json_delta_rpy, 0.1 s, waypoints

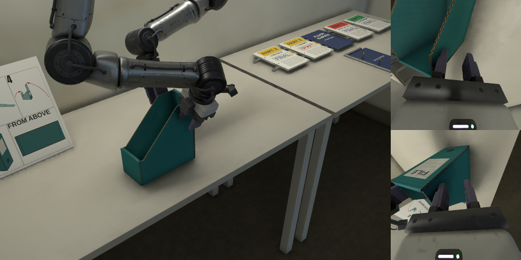R 134 -89 174, -41 8 -91, 89 -17 -42, 33. L -9 -62 174, 41 -8 -91, -89 16 -42, 33. Base. Camera 745 -829 781, -52 65 -56, 78 63 0

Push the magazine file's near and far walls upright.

{"right": {"position": {"x": -1.5, "y": 0.0, "z": -0.1}, "rotation": {"roll": 0.1, "pitch": 0.3, "yaw": 0.1}, "grip": 0.37}, "left": {"position": {"x": 1.8, "y": -0.3, "z": -0.8}, "rotation": {"roll": -0.1, "pitch": -0.3, "yaw": 0.7}, "grip": 0.37}, "base": {"forward": -0.2, "left": -0.1, "turn_left": 0.0}}
